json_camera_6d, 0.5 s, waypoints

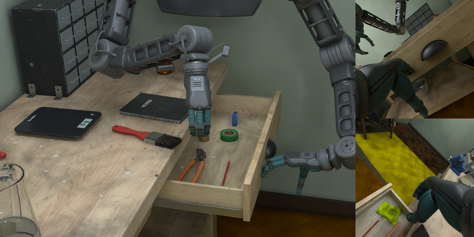R 68 16 1494, 5 79 61, 0 61 -79, 47, tips 15 16 124, 21 78 125, 4 78 125, -12 78 121. L 309 181 1686, -43 75 51, 86 51 -2, 96, tips 15 12 123, 21 -102 125, 4 -104 126, -12 -106 122. Camera 1637, -4 -90 -44
{"right": {"position": [0.068, 0.016, 1.494], "rotation": [0.999, -0.040, -0.027, 0.003, 0.607, -0.795], "gripper": 0.047, "thumb": [0.015, 0.016, 0.124], "index": [0.021, 0.078, 0.125], "middle": [0.004, 0.078, 0.125], "ring": [-0.012, 0.078, 0.121]}, "left": {"position": [0.309, 0.181, 1.686], "rotation": [0.275, -0.429, 0.861, 0.862, 0.506, -0.023], "gripper": 0.096, "thumb": [0.015, 0.012, 0.123], "index": [0.021, -0.102, 0.125], "middle": [0.004, -0.104, 0.126], "ring": [-0.012, -0.106, 0.122]}}

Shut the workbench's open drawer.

{"right": {"position": [0.065, 0.016, 1.495], "rotation": [0.999, -0.038, -0.027, 0.002, 0.607, -0.794], "gripper": 0.047, "thumb": [0.015, 0.016, 0.124], "index": [0.021, 0.077, 0.125], "middle": [0.003, 0.079, 0.125], "ring": [-0.012, 0.077, 0.122]}, "left": {"position": [0.195, 0.173, 1.719], "rotation": [0.275, -0.429, 0.860, 0.862, 0.507, -0.023], "gripper": 0.096, "thumb": [0.015, 0.012, 0.123], "index": [0.021, -0.109, 0.123], "middle": [0.004, -0.109, 0.125], "ring": [-0.012, -0.108, 0.122]}}
